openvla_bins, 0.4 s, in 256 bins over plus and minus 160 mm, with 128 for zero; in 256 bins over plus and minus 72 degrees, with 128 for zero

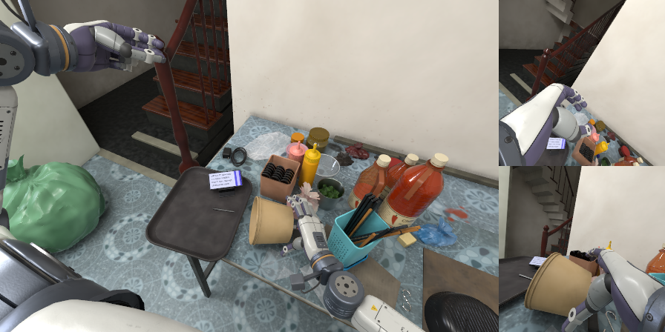R 100 163 665, -47 3 88, 14 -98 11, 96, tips 15 -29 113, 21 121 115, 4 121 116, -13 122 112, -28 113 96. L -171 -208 438, 87 6 50, 34 66 -67, 34, tips 15 -22 124, 23 -71 126, 7 -71 125, -10 -40 66, -21 -39 60. Camera 688, 0 -69 -72

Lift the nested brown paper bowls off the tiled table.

113 131 154 129 128 129 255 128 132 130 128 123 131 128 123 131 128 123 131 128 125 130 128 128 128 128 128 128 91 128 128 128 128 128 128 128 128 128 128 128 128 128 128 128
